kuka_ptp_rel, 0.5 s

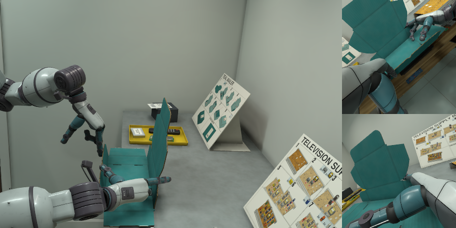R joints 12 13 -2 101 61 -43 12, 654 -114 847, 21 83 -52, 98 -16 14, 119, tips 98 -32 121, 41 167 131, 7 63 149. L joints 32 36 -37 125 32 -95 32, 502 123 897, -24 8 -97, -92 30 26, 84, tips 21 14 152, 22 -127 154, 8 -54 93. Torso joints 543. Base. Camera 461 -1100 1439, 27 91 -31, 96 -26 8

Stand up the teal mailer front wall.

R: GRIP(118.7)
R: SET_middle({middle_x -2.0, middle_y 0.7, middle_z -0.7})
L: PTP_REL {A1 0.79, A2 -0.52, A3 -0.04, A4 -0.85, A5 0.18, A6 -0.18, A7 -0.33}
L: GRIP(83.8)
L: SET_index({index_x 0.7, index_y -1.2, index_z -1.0})
